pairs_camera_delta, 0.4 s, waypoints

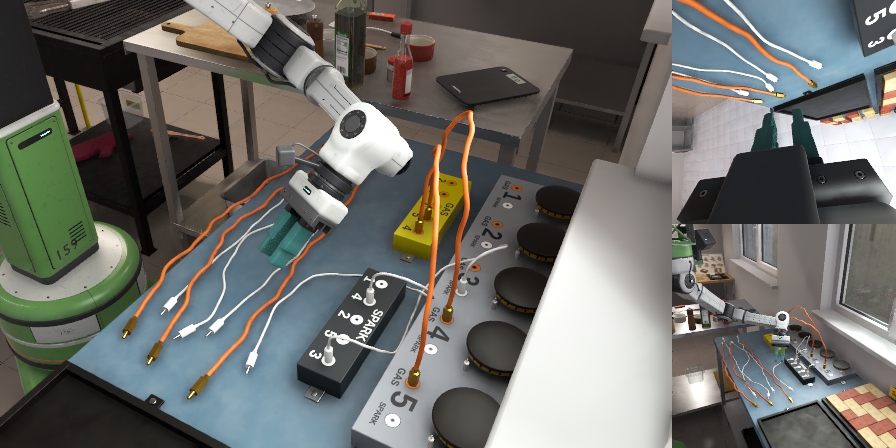R -93 44 909, -61 78 12, 53 52 -67, 22. Base. Camera 721, 1 -79 -61

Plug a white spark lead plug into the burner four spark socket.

position x=-12 y=+42 z=+8 rotation rx=-3.1 ry=-22.5 rz=-13.8 | base forward=+0 left=+0 turn_left=+0.0
